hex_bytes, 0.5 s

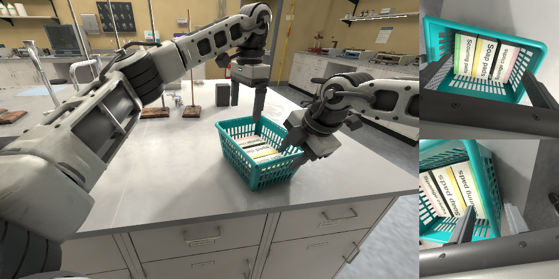R 208 280 379, -14 93 35, 33 37 -87, 45. L 99 183 479, 0 100 0, -36 0 93, 110. Camera 1331, 0 51 86, 100 0 0

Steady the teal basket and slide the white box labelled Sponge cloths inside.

7918E640B8098067F5114800800800800800800000
